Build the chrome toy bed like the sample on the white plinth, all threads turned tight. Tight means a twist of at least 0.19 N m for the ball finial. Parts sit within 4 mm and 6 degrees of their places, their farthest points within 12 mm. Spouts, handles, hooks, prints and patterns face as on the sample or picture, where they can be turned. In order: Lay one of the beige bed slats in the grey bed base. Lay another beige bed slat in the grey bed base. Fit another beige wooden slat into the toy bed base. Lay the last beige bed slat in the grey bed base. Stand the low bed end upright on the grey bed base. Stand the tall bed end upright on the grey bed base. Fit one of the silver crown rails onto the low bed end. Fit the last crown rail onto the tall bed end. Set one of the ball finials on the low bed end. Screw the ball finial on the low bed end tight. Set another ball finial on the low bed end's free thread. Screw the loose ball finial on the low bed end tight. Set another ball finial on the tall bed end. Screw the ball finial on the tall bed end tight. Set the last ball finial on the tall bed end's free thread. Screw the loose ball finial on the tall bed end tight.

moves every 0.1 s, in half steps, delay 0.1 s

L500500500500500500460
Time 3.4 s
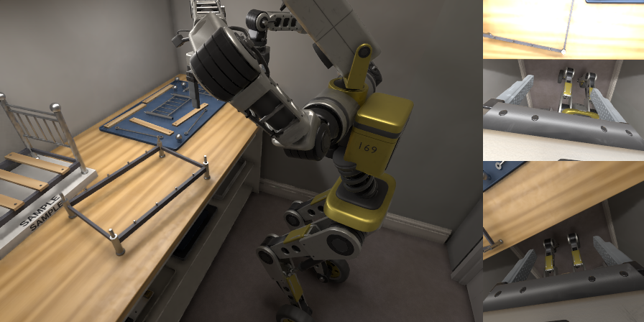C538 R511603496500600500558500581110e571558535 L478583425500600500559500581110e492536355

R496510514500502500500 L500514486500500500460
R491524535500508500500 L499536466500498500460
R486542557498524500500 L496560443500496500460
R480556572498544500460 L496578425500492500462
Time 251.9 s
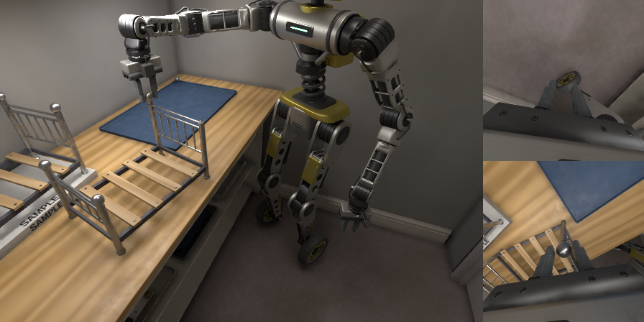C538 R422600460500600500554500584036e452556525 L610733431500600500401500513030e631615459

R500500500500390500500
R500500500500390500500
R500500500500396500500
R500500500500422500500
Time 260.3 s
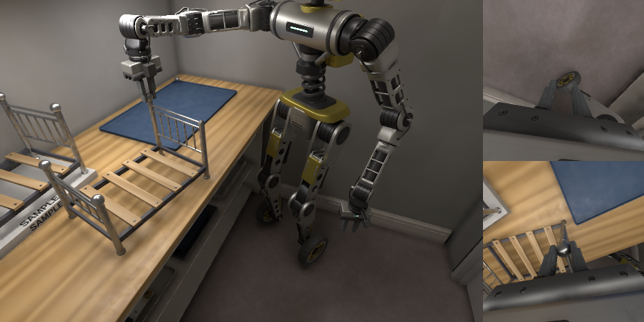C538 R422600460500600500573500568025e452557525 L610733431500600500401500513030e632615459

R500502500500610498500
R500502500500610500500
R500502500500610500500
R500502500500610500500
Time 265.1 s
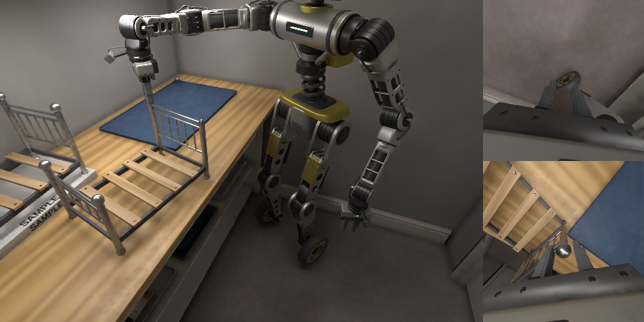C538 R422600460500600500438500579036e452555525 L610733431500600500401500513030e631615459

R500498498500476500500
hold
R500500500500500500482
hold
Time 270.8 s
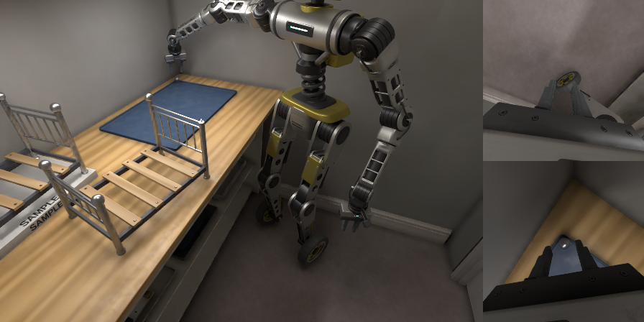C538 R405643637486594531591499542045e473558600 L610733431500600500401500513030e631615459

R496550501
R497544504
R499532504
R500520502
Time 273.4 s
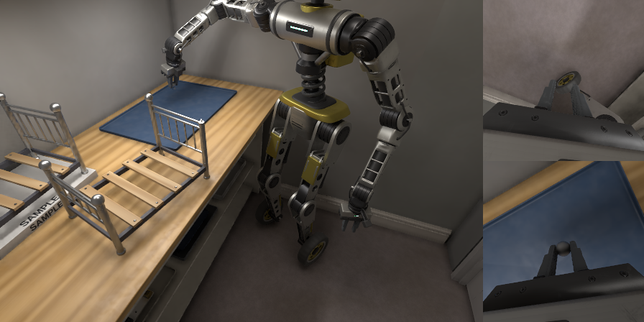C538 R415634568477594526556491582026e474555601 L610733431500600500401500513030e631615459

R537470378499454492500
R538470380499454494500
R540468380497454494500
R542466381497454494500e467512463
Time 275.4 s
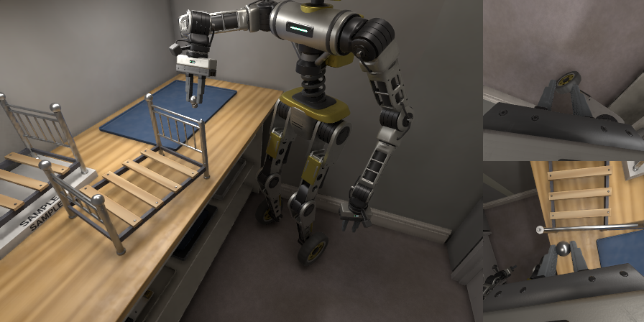C538 R464593439489595469406501535026e452558524 L610733431500600500401500513030e631615459

R527488431498492502500
R515504462498498502500
R504506486
R500504498
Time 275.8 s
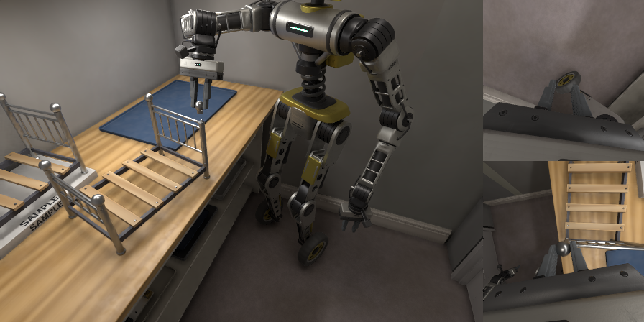C538 R468592429489594468405500531026e456557514 L610733431500600500401500513030e631615459

hold
hold
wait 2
R500502500
R500506500
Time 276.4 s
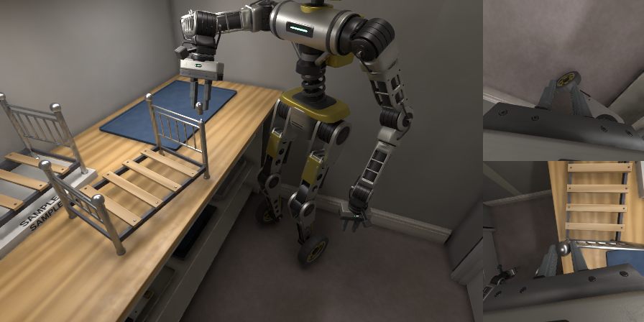C538 R468593429489594468405500531026e456557514 L610733431500600500401500513030e631615459

R500510500500498500500
R498512500
R498512502498500500500
R500512502498500500500
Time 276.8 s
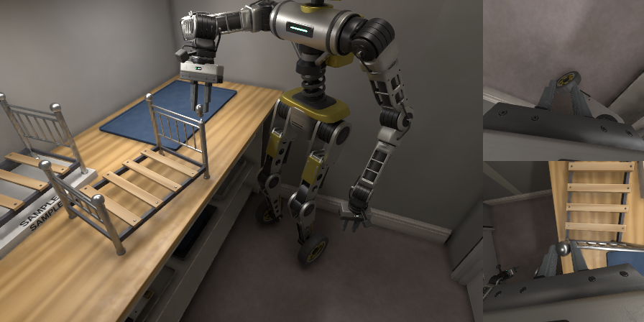C538 R468595429490594467405500530026e455558515 L610733431500600500401500513030e631615459

R500512500
R500510500
R500508500
R500508500
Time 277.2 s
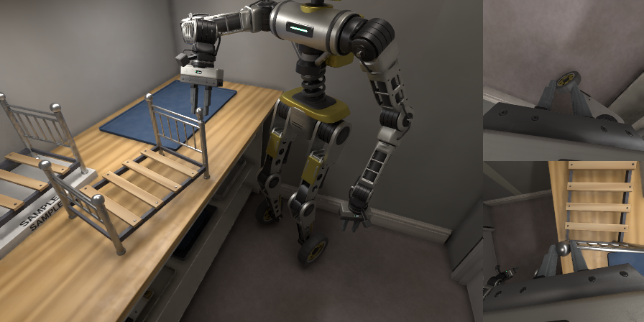C538 R468597429490594467405500530026e455560516 L610733431500600500401500513030e631615459

R500508500
R502510500
R500514500
R500500500
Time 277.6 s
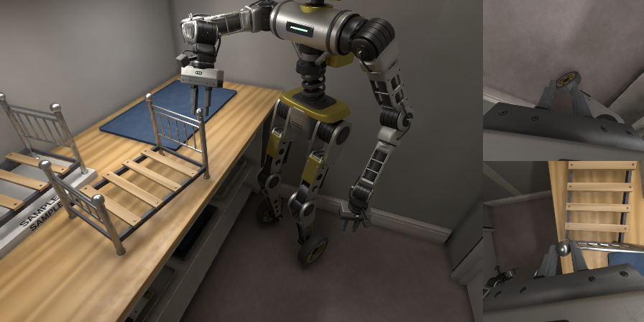C538 R468598429489594466405500530026e455560516 L610733431500600500401500513030e631615459

hold
hold
hold
hold
hold
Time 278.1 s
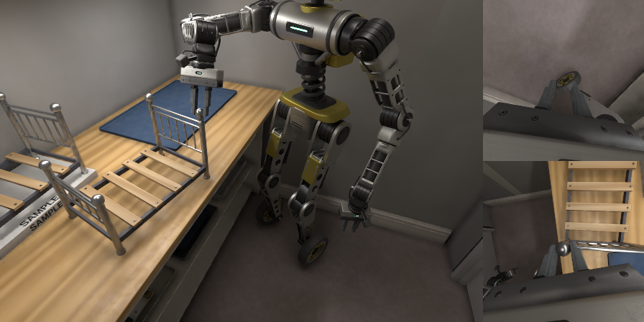C538 R468598429490594467405500530026e455560516 L610733431500600500401500513030e631615459

R500490500
R502482500
R500484500
R500494500
hold
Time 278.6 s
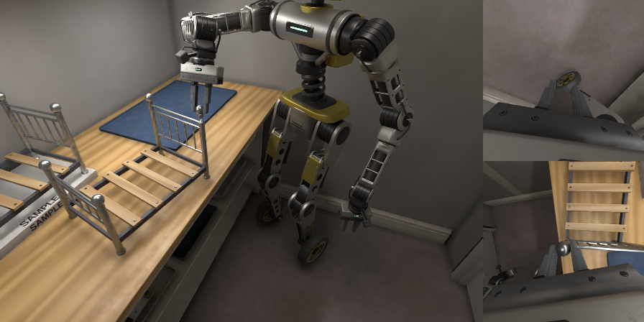C538 R468595429490594467405500530026e455558515 L610733431500600500401500513030e631615459

hold
R500502500
R500506500
R500510500
R500512500
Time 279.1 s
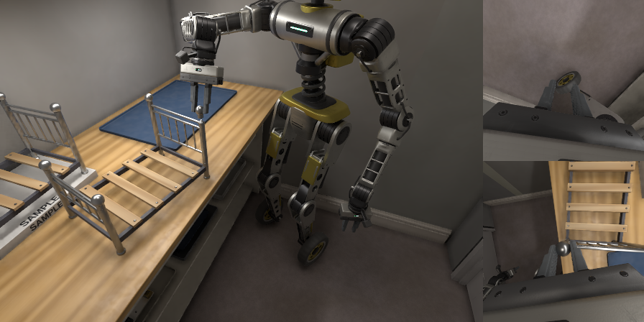C538 R468596429490594467405500530026e455559515 L610733431500600500401500513030e631615459

R500510500
R500508500
R500508500
R500510500
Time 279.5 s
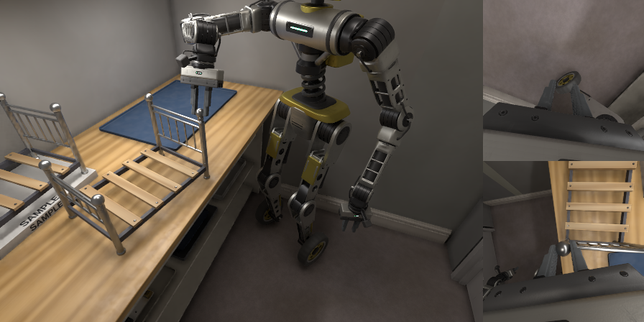C538 R468598429490594467405500530026e455560516 L610733431500600500401500513030e631615459

R500500500
hold
hold
hold
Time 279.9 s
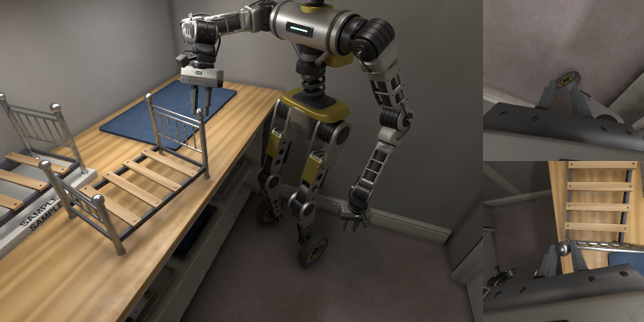C538 R468598429490594467405500530026e455560516 L610733431500600500401500513030e631615459

hold
hold
R500488500
R500480500
R500484500
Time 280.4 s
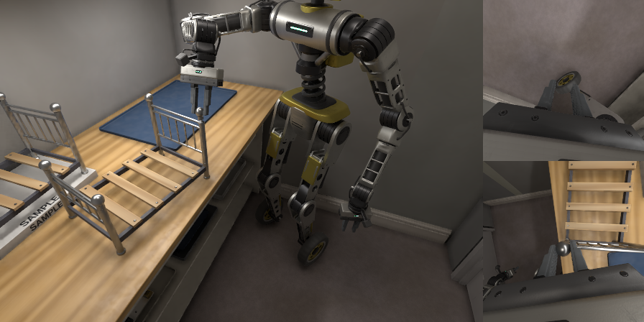C538 R468595429490594467405500530026e455558515 L610733431500600500401500513030e631615459

R500494500
hold
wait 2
R500506500
R502510500502500500500
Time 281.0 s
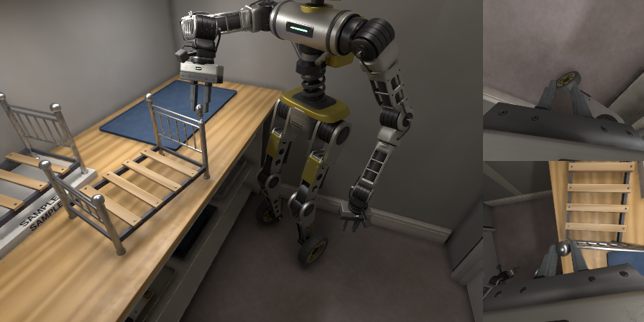C538 R468595429490594467405500530026e455558515 L610733431500600500401500513030e631615459

R502512500
R500510500
R500510500
R500508500
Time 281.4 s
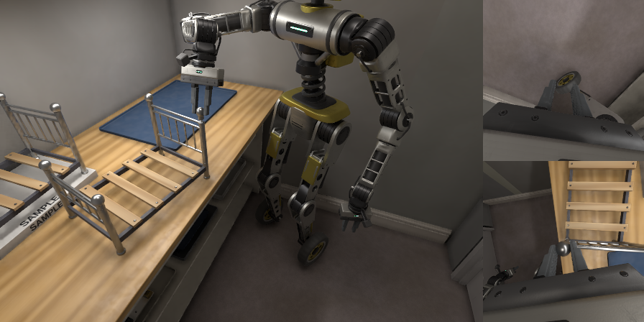C538 R468597429490594468405500530026e455559515 L610733431500600500401500513030e631615459

R500508500
R500510500
R500500500
hold
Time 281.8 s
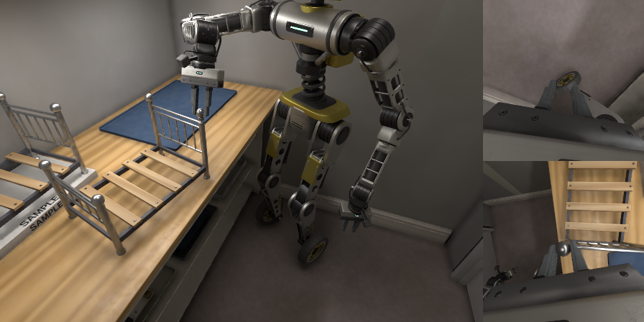C538 R468598429489594467405500530026e455559515 L610733431500600500401500513030e631615459

hold
hold
hold
hold
R500488500
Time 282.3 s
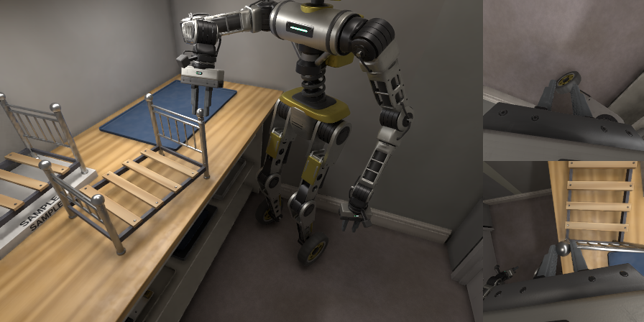C538 R468598429490594468405500530026e455559515 L610733431500600500401500513030e631615459

R500478500
R500482500
hold
hold
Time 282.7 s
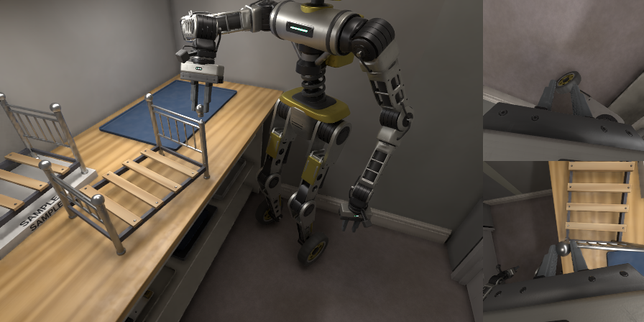C538 R468595429490594468405500530026e455558515 L610733431500600500401500513030e631615459

R500502500
R500506502
R500510502
R500510502
R500510500498500500500
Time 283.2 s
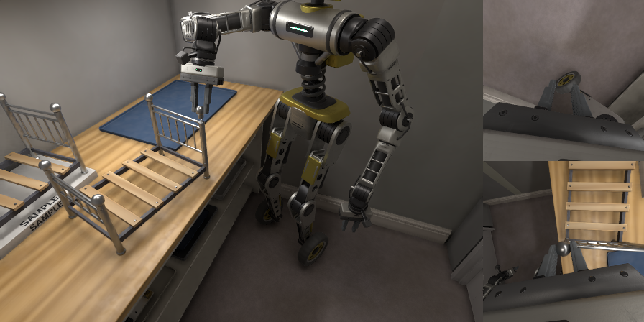C538 R468596429490594468405500530026e455558515 L610733431500600500401500513030e631615459

R500510500
R500508500
R500508500
R500508500
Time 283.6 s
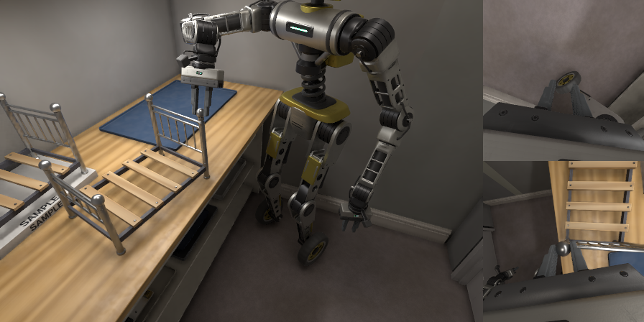C538 R468598429490594467405500530026e455560516 L610733431500600500401500513030e631615459

R500508500
R500508500
hold
hold
R500500500
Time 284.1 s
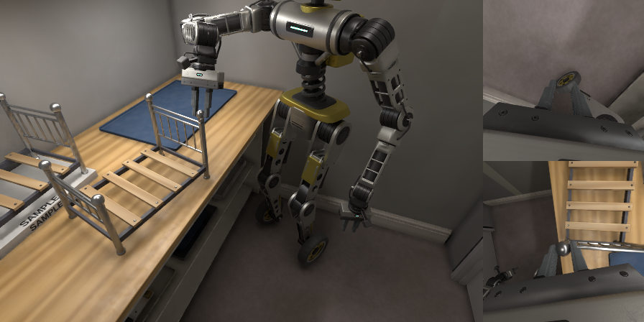C538 R468599429490594467405500530026e455560516 L610733431500600500401500513030e631615459

hold
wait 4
R500502500502516500500
R500502500502532500500
R500502500500546500500
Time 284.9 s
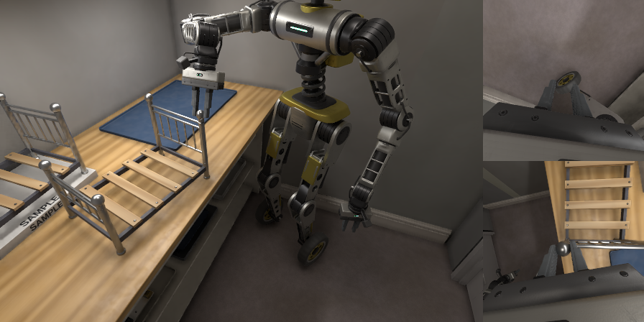C538 R468599429486594469409500541026e456560515 L610733431500600500401500513030e631615459

R500502502500554500500
R500502500502552500500
R498502500502544500511
R500502500500524500500
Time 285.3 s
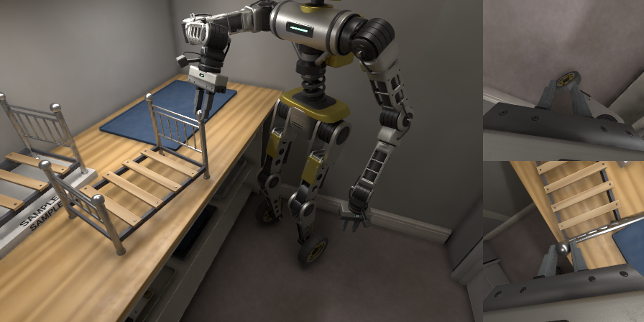C538 R468599429475594476430500572030e458559510 L610733431500600500401500513030e631615459

R500502500500508500500
hold
R500500500
hold
R500498500502498498500
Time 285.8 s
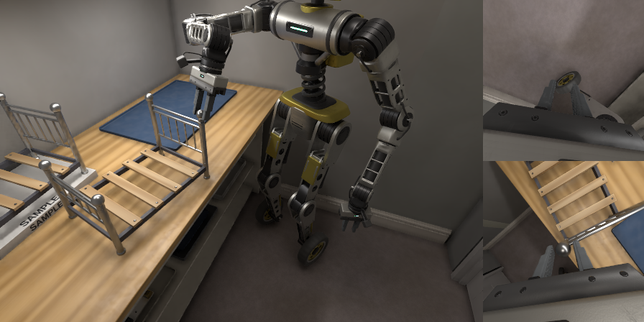C538 R468599429474594477433500574037e458559509 L610733431500600500401500513030e631615459

R500498500507498491500
R500500500514500484500
R500502500521502479500
R500502500524500475500
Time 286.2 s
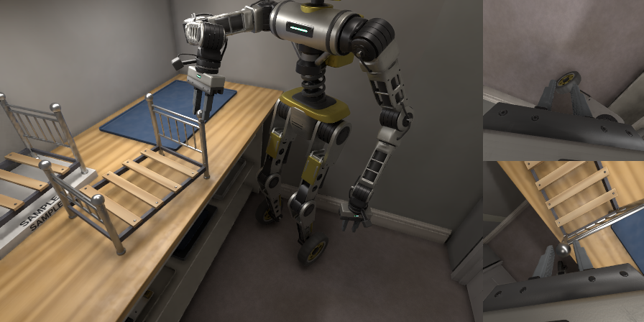C538 R468599429485598487433500574037e460558506 L610733431500600500401500513030e631615459

R502500500524500475500
R502500502519500480500
R502500500510500489500
R500500500
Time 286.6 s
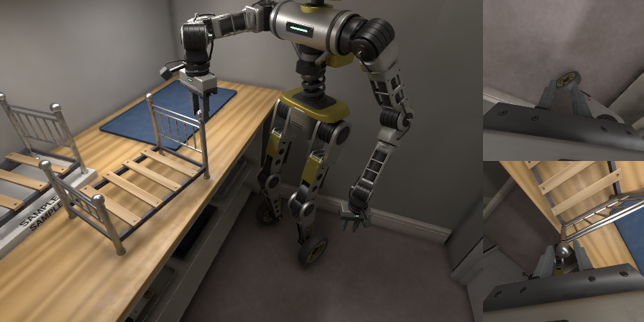C538 R469600430500600500433500574037e464557501 L610733431500600500401500513030e631615459

hold
R498500500500500500500
R500500500
R500500500500494500500
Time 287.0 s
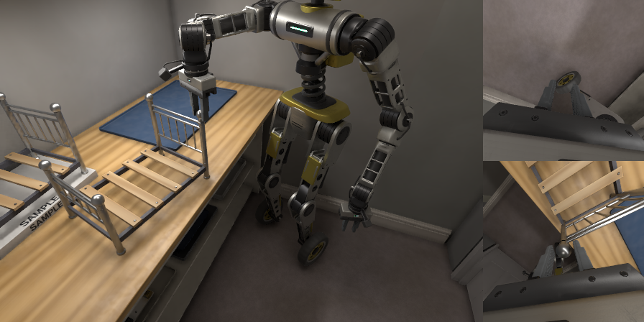C538 R468599430500600500433500574037e464557501 L610733431500600500401500513030e631615459

R500500500500470500500
R498500500500444500500
R498500500500432500500
R500498500500434500482
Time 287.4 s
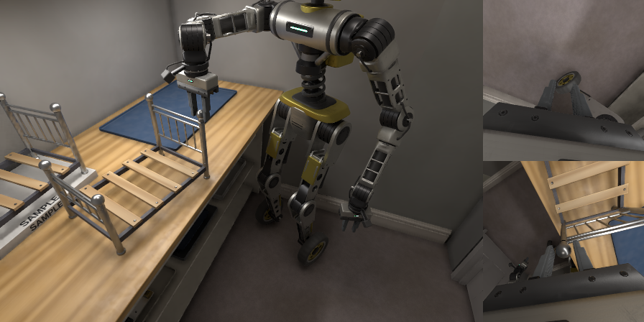C538 R468599430500600500411500546037e464556501 L610733431500600500401500513030e631615459

R500500500500456500500
R500500500500490502500
R500502500500542500500
R500502500500586500500e502512498
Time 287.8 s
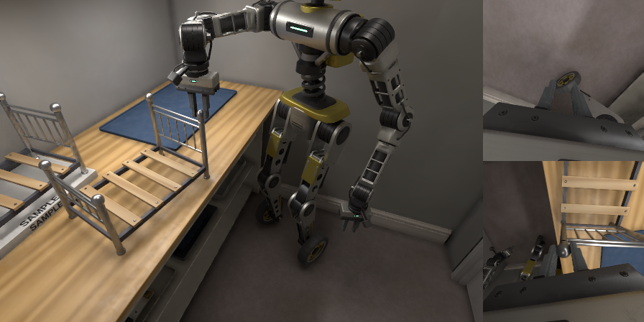C538 R468599430500600500409500541026e463556501 L610733431500600500401500513030e631615459

R500502500502606500490
R500502500500610500500
R502502500500612500500
R502502500500612500500
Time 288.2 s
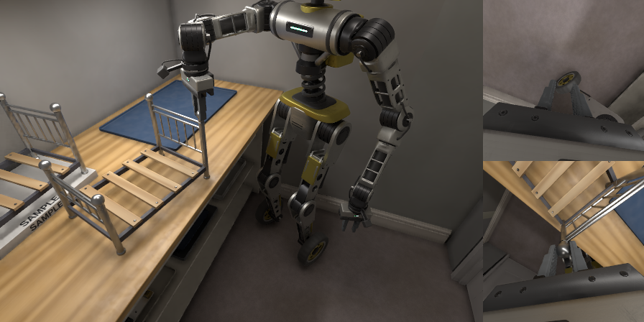C538 R468599430500600500468500595025e464558500 L610733431500600500401500513030e631615459

R502502498500610500500
R502502498500610500500
R500502498500610500500
R500502498500610500500
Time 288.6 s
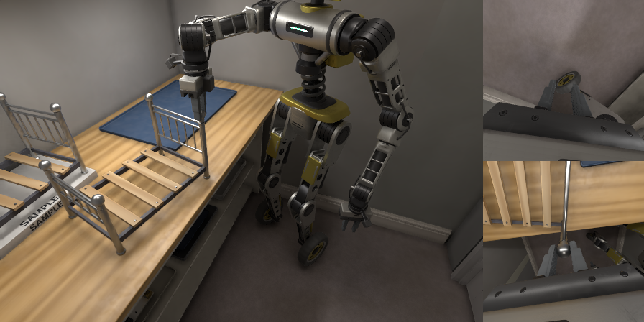C538 R468599430500600500548499588025e464559500 L610733431500600500401500513030e631615459

R502502498500610500500
R502502500500610500500e497498506
R500502498498610500500
R500502498498610500500
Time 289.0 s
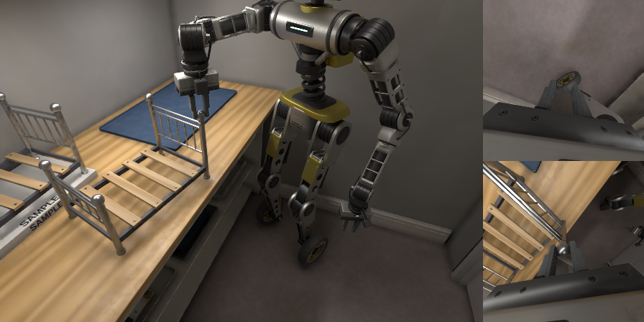C538 R468599430501600500597499524025e464558500 L610733431500600500401500513030e631615459

R500502498500612500500
R500502498498612500500
R498502498498610500500e497502504
R498502498498610500500
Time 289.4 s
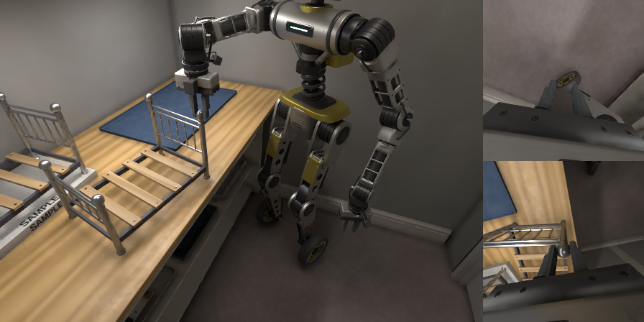C538 R469599430500600500583500444025e464559500 L610733431500600500401500513030e631615459

R498502498498612500500
R498502500498612500500
R498502500498610500500
R498502500498610500500e498500502
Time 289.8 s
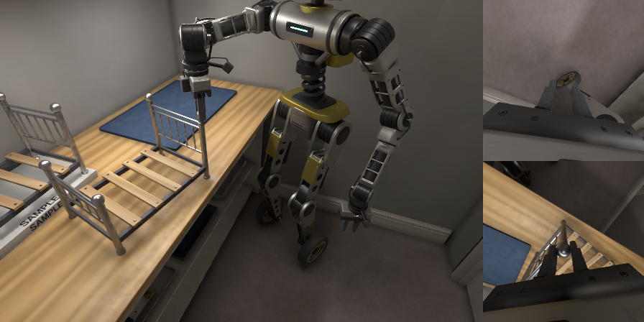C538 R469599430500600500514500401025e464560500 L610733431500600500401500513030e631615459

R498502500500610500500e495486505
R496502499500612500500
R496502499500612500500
R498502500500602500500
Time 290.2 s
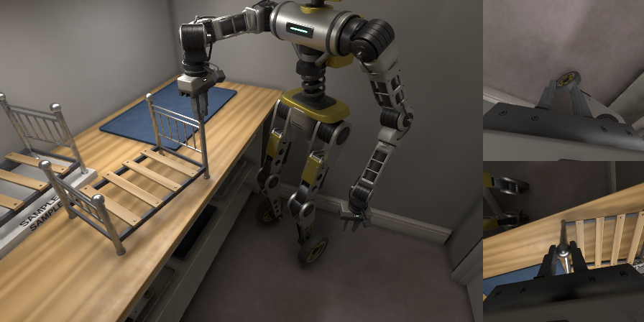C538 R469599429500600500436500423025e464559500 L610733431500600500401500513030e632615459

R498502502500564500500
R498502502500524500500
hold
hold
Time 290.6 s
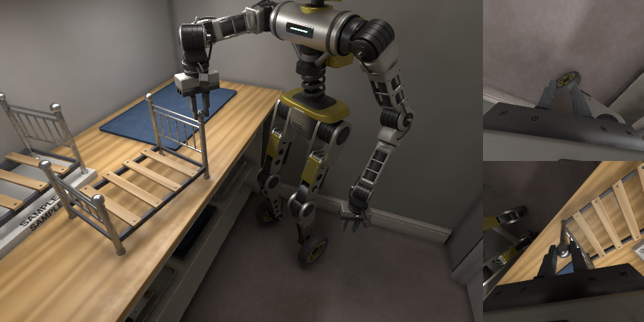C538 R469599429500600500417500445025e464559500 L610733431500600500401500513030e632615459

R498502500500454500512
R498502500500408500500
R500500500500390500500
R500498500500388500500
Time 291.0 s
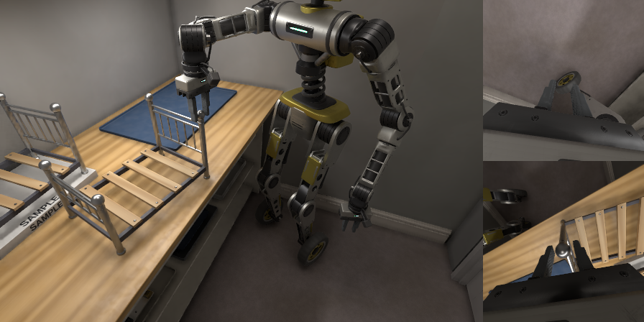C538 R468600430500600500457500410037e464558500 L610733431500600500401500513030e632615459

R500500500498390500500
R500500500498390500500
R500500500500390500500
R500500500500396500500
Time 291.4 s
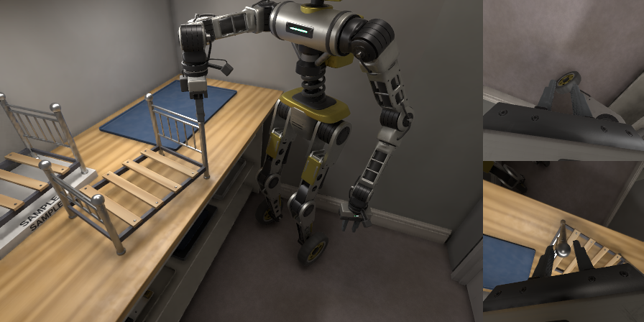C538 R468600430500600500538500407037e463557501 L610733431500600500401500513030e632615459

R500500500500420500500
R500500500500448500500
R500500500500462500500
R500500500500464500500
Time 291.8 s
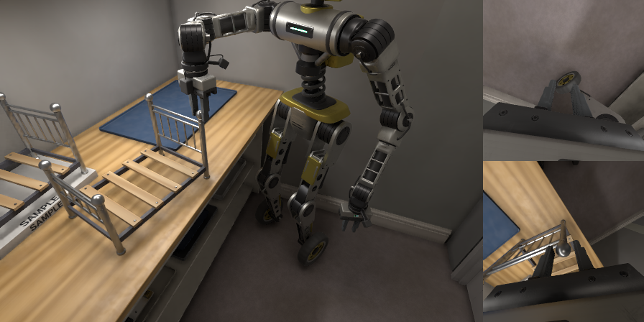C538 R468600430500600500576500435037e463556501 L610733431500600500401500513030e632615459

R500500500500464500500
R500500500500460500500
R500500500500434500500
R500498500500410500500
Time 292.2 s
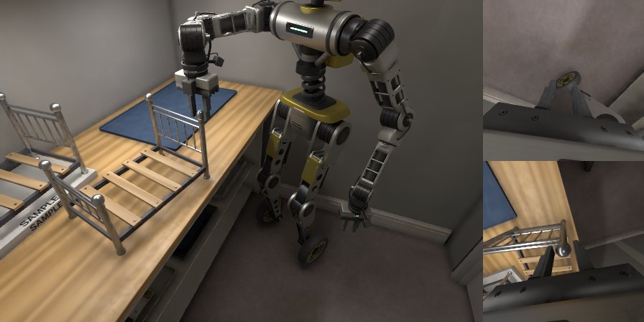C538 R468600430501600500594500467037e463556501 L610733431500600500401500513030e632615459

R500498500498424500500
R500500500498450500500
R500500502500462500500
R500500500500464500500
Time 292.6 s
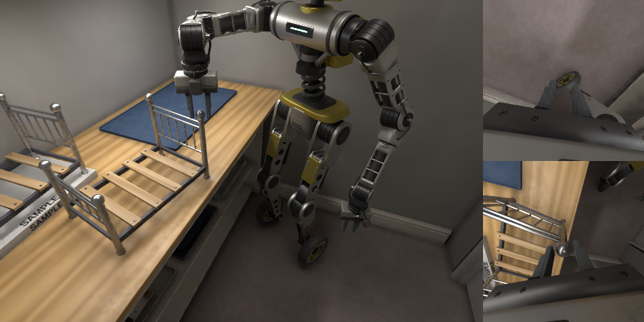C538 R468600430501600500599499512037e463555501 L610733431500600500401500513030e632615459

R500500500500464500500
R500500500500458500500
R500500500500434500500
R500500500500406500500
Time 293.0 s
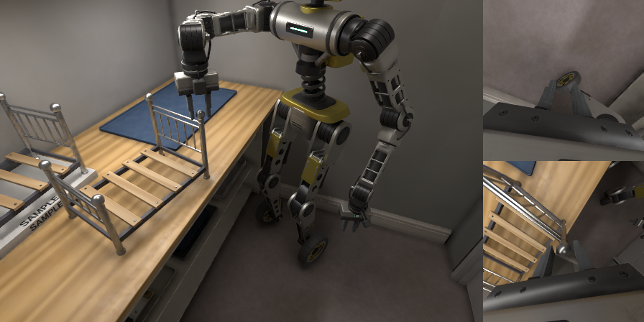C538 R468600430501600500588499547037e463554501 L610733431500600500401500513030e632615459

R502500500500392500500
R500500500500390500500
R500500500500390500500
R500500500500396500500
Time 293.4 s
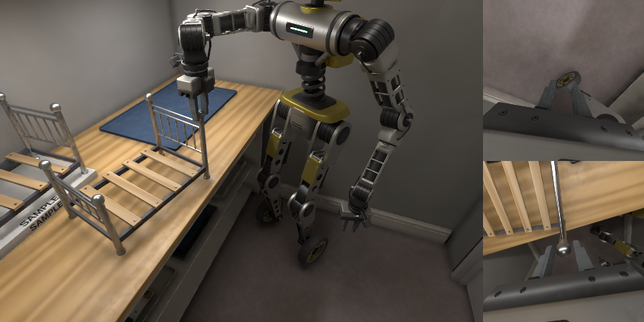C538 R468600430501600500526499597037e463554501 L610733431500600500401500513030e632615459

R500500500500422500500
R500500500500448500500
R500500500500460500500
R500500500500464500500
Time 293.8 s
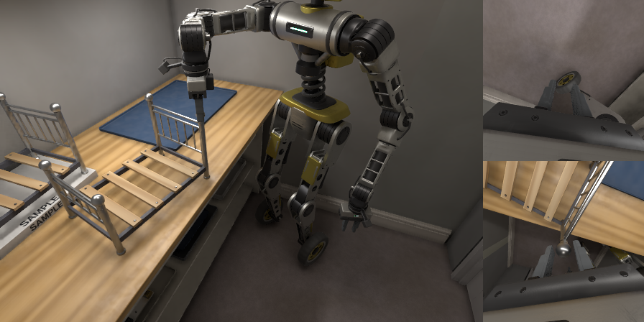C538 R468600430500600501479499598037e463553501 L610733431500600500401500513030e632615459

R500500500500464500500
R500500500500460500500
R500500500500434500500
R500500500500406500500
